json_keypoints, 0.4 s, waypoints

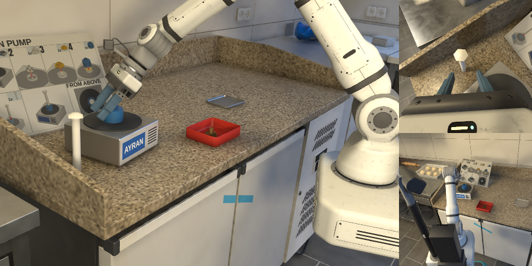R 727 119 158, 48 41 -77, 67 -74 2, 52. Camera 226 1089 535, 22 -90 -36, -96 -27 7
{"arm": {"points": [668.9, 69.9, 250.9, 702.5, 146.1, 157.1, 750.9, 92.2, 158.7]}}

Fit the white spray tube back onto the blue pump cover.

{"arm": {"points": [656.6, 78.5, 232.1, 702.7, 161.5, 150.3, 747.8, 104.8, 150.2]}}
